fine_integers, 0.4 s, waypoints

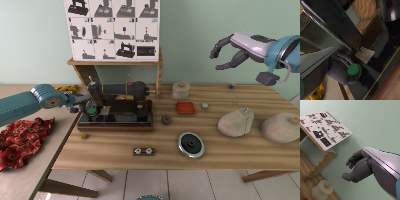R 535 -229 368, 56 18 -81, 76 26 59, 26, tips 15 26 125, 24 67 125, 6 68 126. L 554 320 79, -1 0 -100, -96 26 1, 38, tips 15 -19 124, 24 -73 126, 6 -72 125. Base. Head 0 46. Camera 184 0 538, 70 0 -72, 0 -100 0
53550,-22912,36811,15628,21777,7060,2616,1506,2615,12489,2357,6707,12502,601,6756,12554,55431,31976,7908,19052,-24957,-102,3826,1504,-1918,12434,2378,-7273,12550,648,-7214,12466,0,0,0,6,7993

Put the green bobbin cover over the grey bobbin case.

53567,-22789,36779,15779,21790,7047,2693,1507,2622,12490,2356,6714,12500,602,6745,12554,55473,31988,7749,19047,-24953,-96,4276,1489,-1620,12446,2405,-7543,12554,649,-7467,12497,3,73,1,10,7993
